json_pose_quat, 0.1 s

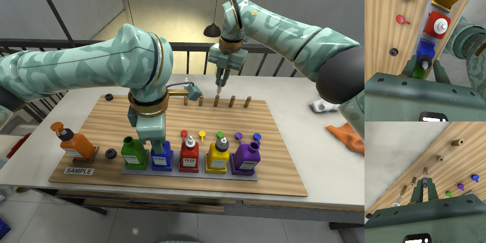R 658 -126 139, 0 0 -100, -51 -86 0, 12. L 386 69 151, 0 0 -100, -99 -11 0, 44. Base. Head 2 50. Camera 188 3 464, 64 2 -77, 4 -100 0
{"right": {"position": [0.658, -0.126, 0.139], "rotation": [0.001, -0.964, 0.266, 0.000], "gripper": 0.012}, "left": {"position": [0.386, 0.069, 0.151], "rotation": [0.001, -0.745, 0.667, 0.001], "gripper": 0.044}, "base": [0.000, 0.000, 0.000], "head": [0.036, 0.874]}

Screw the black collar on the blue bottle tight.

{"right": {"rotation": [0.000, -0.964, 0.265, 0.001], "gripper": 0.004}, "left": {"rotation": [-0.003, -0.895, 0.446, -0.001]}}
